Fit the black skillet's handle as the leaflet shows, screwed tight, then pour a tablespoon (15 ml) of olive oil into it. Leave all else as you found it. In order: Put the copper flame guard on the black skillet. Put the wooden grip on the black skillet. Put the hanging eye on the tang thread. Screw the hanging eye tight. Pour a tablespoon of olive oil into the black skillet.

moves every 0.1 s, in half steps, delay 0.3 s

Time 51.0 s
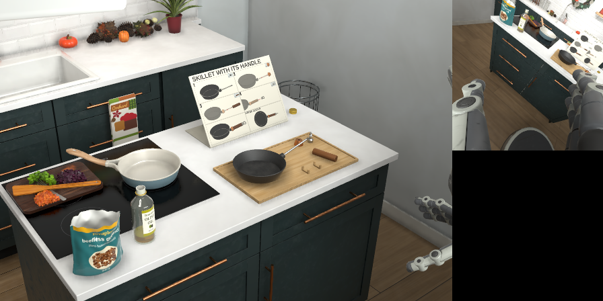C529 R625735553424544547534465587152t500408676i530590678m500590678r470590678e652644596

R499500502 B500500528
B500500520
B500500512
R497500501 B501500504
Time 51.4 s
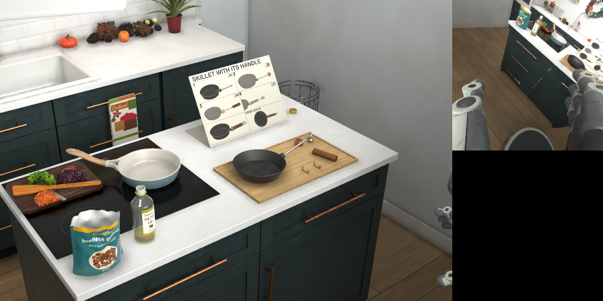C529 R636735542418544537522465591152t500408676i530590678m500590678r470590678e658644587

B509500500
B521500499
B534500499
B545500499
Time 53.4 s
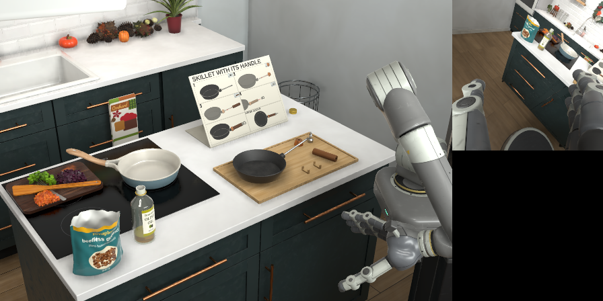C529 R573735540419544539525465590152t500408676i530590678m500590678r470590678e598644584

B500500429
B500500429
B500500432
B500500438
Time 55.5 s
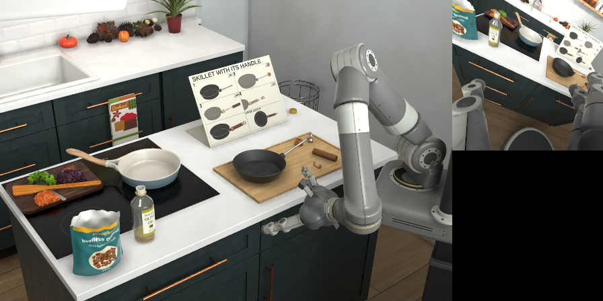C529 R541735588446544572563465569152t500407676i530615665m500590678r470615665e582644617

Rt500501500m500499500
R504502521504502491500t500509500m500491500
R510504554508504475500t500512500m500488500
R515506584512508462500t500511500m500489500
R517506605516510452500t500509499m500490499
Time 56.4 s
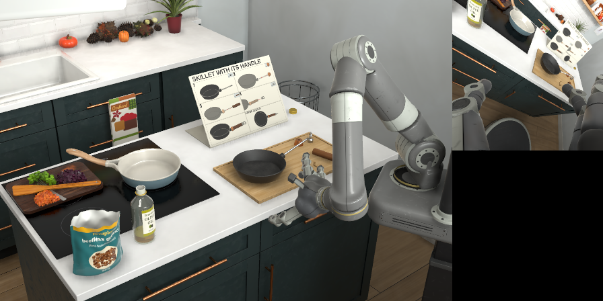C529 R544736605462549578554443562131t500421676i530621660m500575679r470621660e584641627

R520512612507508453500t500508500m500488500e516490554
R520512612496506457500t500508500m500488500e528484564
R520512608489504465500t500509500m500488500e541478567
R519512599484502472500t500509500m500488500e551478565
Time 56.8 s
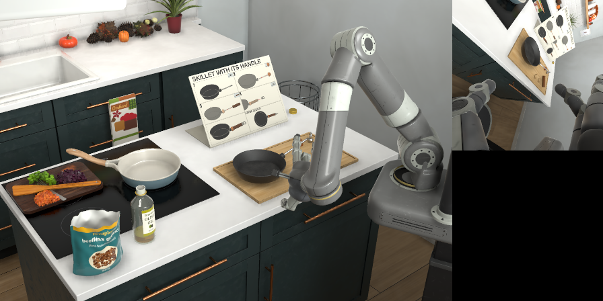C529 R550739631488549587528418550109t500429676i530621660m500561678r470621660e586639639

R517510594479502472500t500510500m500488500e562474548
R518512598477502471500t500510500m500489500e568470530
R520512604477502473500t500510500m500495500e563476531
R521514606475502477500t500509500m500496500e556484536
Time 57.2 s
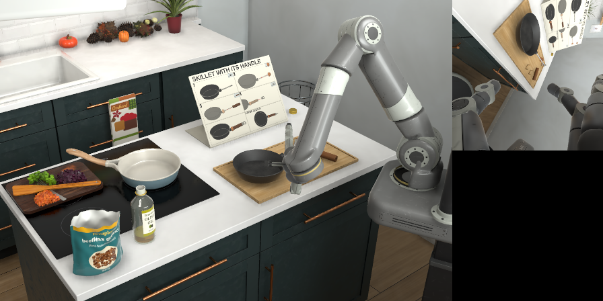C529 R554742655505556583505417556085t500438676i530621660m500547678r470621660e594634653

R520514604474500480500t500511500e556486532
R520514597475496487500t500512500e556488526
R519512590476494494500t500507500e558486518
R518512586476492501500t500504499i500502498m500491498r500502498e559486509
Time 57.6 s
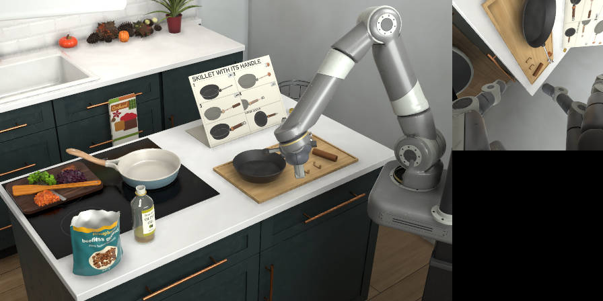C529 R559745677520567571489429570066t500448676i530621660m500538678r470621660e608630661

R517512583474492506500t500504499i500504497m500499500r500504497
R519514579475492509500t500505499i500503497m500495499r500503497
R518514581474492511500i500504496m500504501r500504496
R520516588471490512500t500502500i500502498r500502498
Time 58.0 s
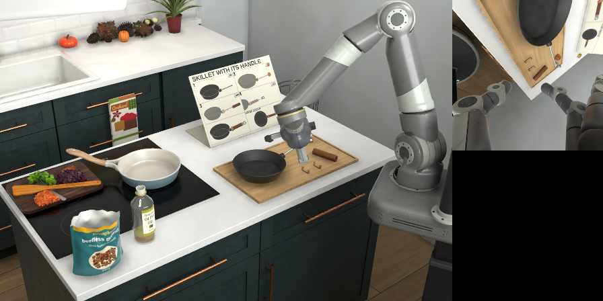C529 R563749698522579557482445582053t500458676i530621660m500534678r470621660e620627666

R520516597468488515500e554510548
R523518605466488518500e563522572
R526522608467490523500e576536588
R526524608468490530500
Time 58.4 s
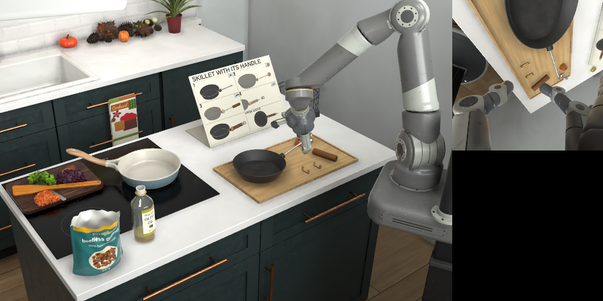C529 R567752716513591540479463590048t500462675i530624657m500534678r470624657e631626669

R526526604472490536500e598564593
R526526600474490541500e596570581
R525526595477492545500e591578573
R524526592478492547500e586588570
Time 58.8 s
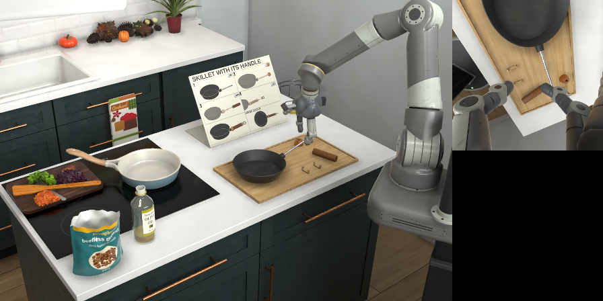C529 R572757739494599516475483595049t500462676i530625657m500535678r470625657e647634688

R523528590478492547500e576600568
R524530588479494545500e559608566
R520530582479494545500e547618565
R516526576480494542500e537626561
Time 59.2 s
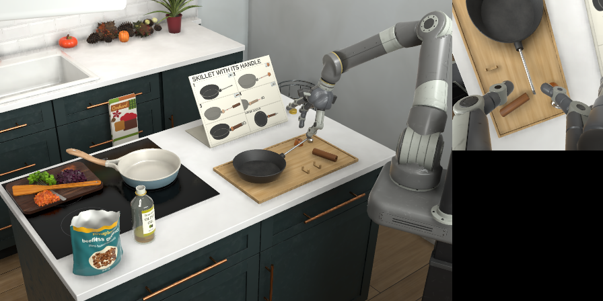C529 R577763761462593496472493596049t500462676i530625657m500535678r470625657e667651705

R514524566483494536500
R509522556485496531500
R504516536489498521500
R500508515494500510500
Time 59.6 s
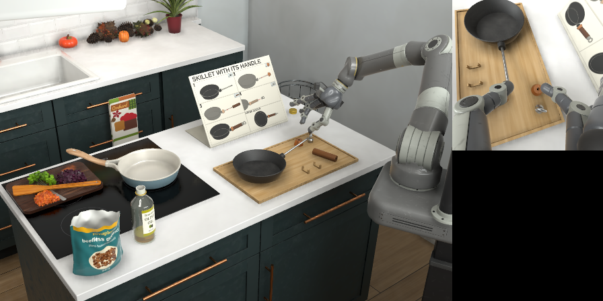C529 R581768779435574480468498595050t500462676i530625657m500535678r470625657e677676719

R497502501498500504500
hold
hold
R493522497
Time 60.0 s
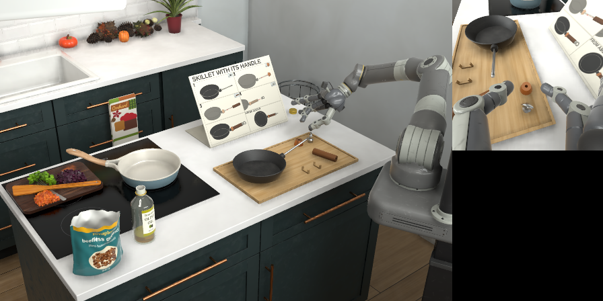C529 R583771788425560473466500594050t500462676i530625657m500535678r470625657e678693725

R486542492
R482548492
R483544493
R485540494
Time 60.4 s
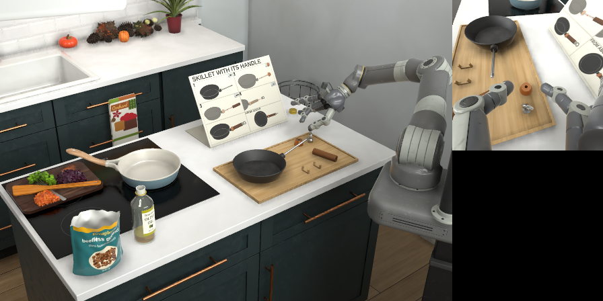C529 R582773788425560473466500594050t500462676i530625657m500535678r470625657e678694726

R487534495
R487528495
R489524495
R493520497
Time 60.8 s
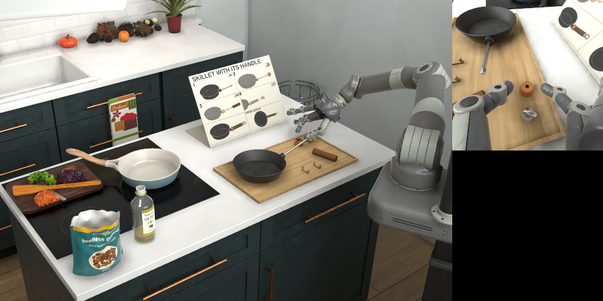C529 R578783786425560473466500594050t500462676i530625657m500535678r470625657e676700728

R494516498
R496508498
hold
hold
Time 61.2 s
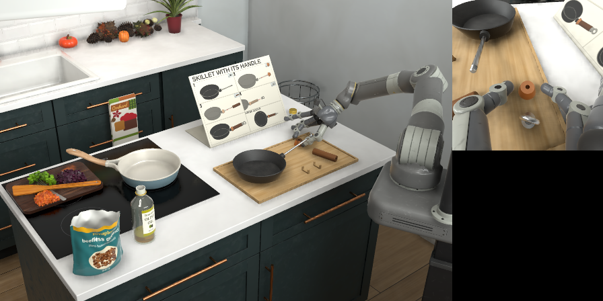C529 R576788785425560473466500594050t500462676i530625657m500535678r470625657e674703729

Rt500503500m500496500
Rt500511500m500488500
Rt500511500m500488500
Rt500511500m500489500
Rt500504500m500495500
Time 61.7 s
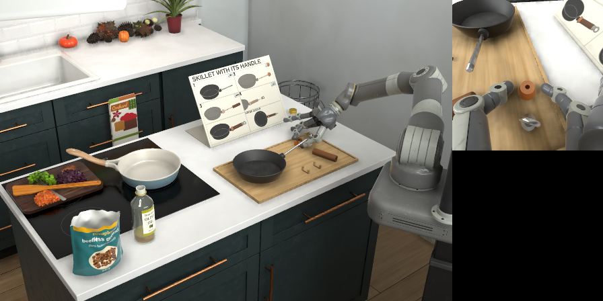C529 R575790785425560473466500594049t500462676i530625657m500535678r470625657e674704729

Rt500499500m500499499
Rt500506498i500497503m500489496r500497503
Rt500513496i500493506m500479492r500493506
R502496501t500518494i500493506m500473489r500493506
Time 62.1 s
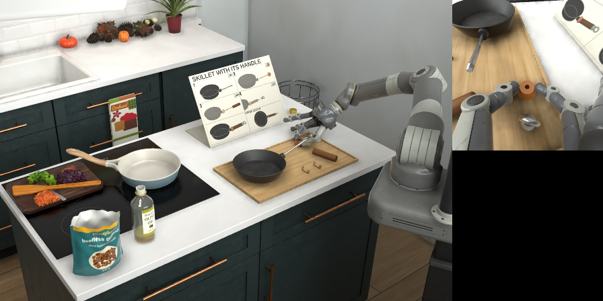C529 R575790785425560473466500594027t500473676i530625657m500523679r470625657e674704729

R507482503i500492506r500492506e509494495
R516464504498502499500t500518494i500492506r500492506e515482491
R524444504491510496500t500517494i500492506m500476490r500492506
R525434502482518492500t500516495i500492505m500477491r500492505
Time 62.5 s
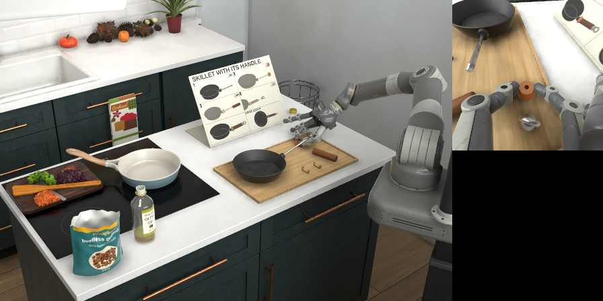C529 R575789785425560473466500594024t500473675i530619662m500521677r470619661e674703729

R519446497472528488500t500515495i500492505m500478491r500492505
R509462493463538485500t500514495i500492505m500478492r500492505
R506472492459540483500i500492505m500479492r500492505
R506472490461540484500i500493504r500493504
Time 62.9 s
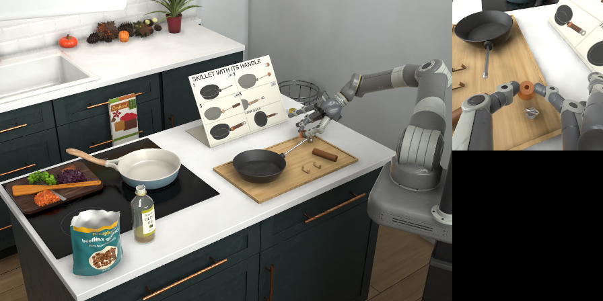C529 R580778786425561475474508596023t500474675i530610668m500521677r470610668e677695726

R508474490461540484500t500513495i500496502m500480492
R508476490460540486500t500513496i500498501
R506478492460542486500
R506482492460542486500t500512496i500498501r500498500e490460483
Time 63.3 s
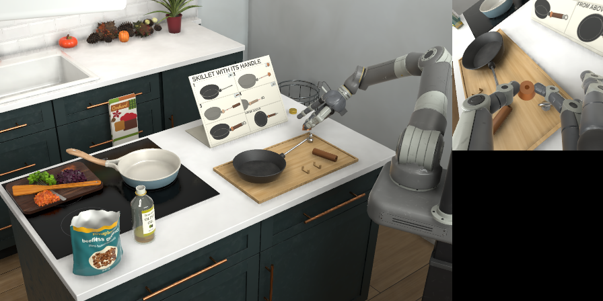C529 R582771784425563479506537593023t500474675i530601674m500521678r470601674e677682722

R506484490460540488500e489466485
R508488490460540488500m500481493r500498501
R508488492460542488500r500498501
R506488490460542488500
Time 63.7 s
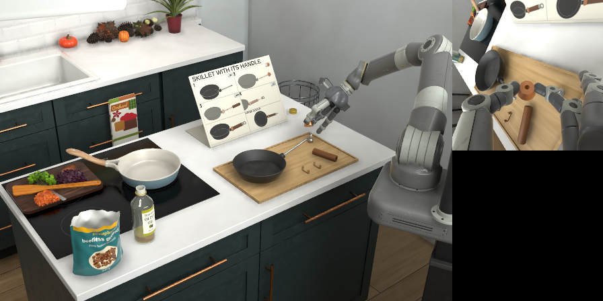C529 R584766783427566483539560570024t500474675i530599675m500521678r470598675e674672718

R508492490461542484500i500499500
R506496490462540482500
R505498489463540480500
R506502490464540478500i500498500
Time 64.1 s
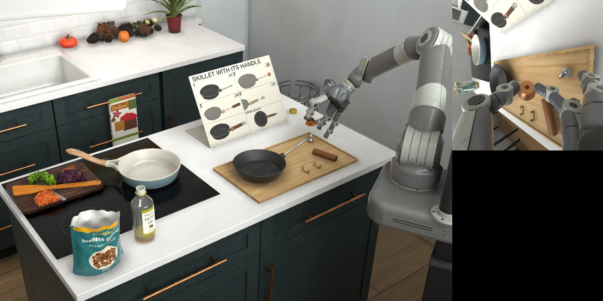C529 R585764781428568486562572531024t500474675i530597676m500521678r470595676e669663714

R508502492466540477500
R506504492469538476500
R504506491471536477500e461480490
R504510491473534476500
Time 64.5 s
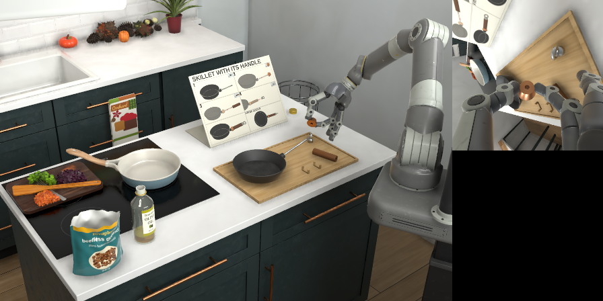C529 R587764778435574487576564488024t500474675i530596676m500521678r470595676e660656711

R506512492478530476500
R503514493480528476500
R503514493481526477500
R503514493484522476500
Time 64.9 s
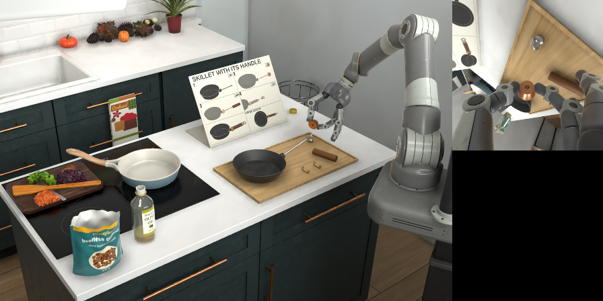C529 R589765777445582486577544453024t500474675i530594676m500521678r470595676e651651709

R504512495485520479500
R503512497486520481500
R502512494488518482500
R497512492490514483500
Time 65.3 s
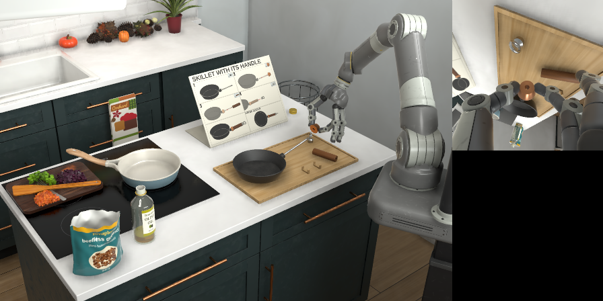C529 R590769775457589484571522433024t500474675i530594676m500521678r470595676e641650708

R488512488490512487500
R481512483493508491500
R483510484496504494500
R484506487499502497500
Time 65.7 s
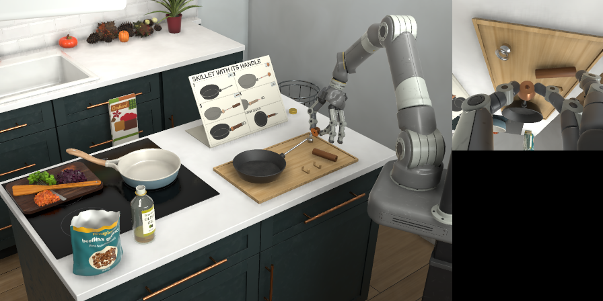C529 R591771774467592480562506422024t500474675i530594676m500521678r470595676e634651709

R490504492
hold
hold
hold
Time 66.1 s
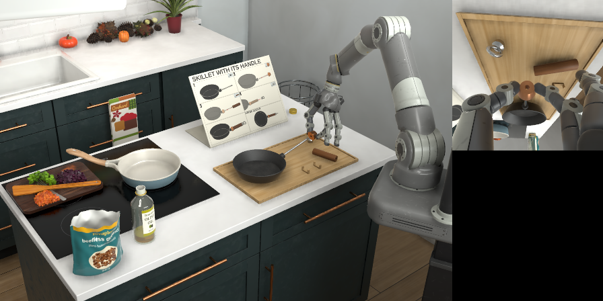C529 R587774770470593478559500419024t500474675i530594676m500521678r470595676e630652709

R498500499499498502500
R496500498499496502500
R495502496
R492502494e502502501
R490502494e502502501
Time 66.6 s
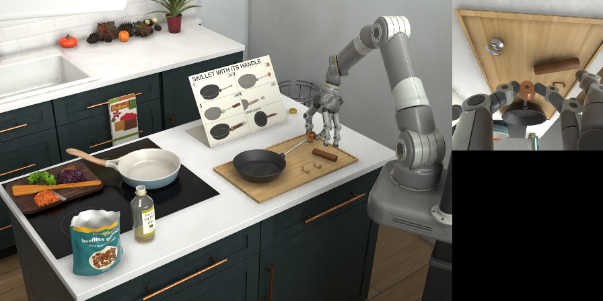C529 R586774770470593478559500419024t500474675i530594676m500521678r470595676e630652709

R490502492e498500499
R489502491
R487504490
R485504489
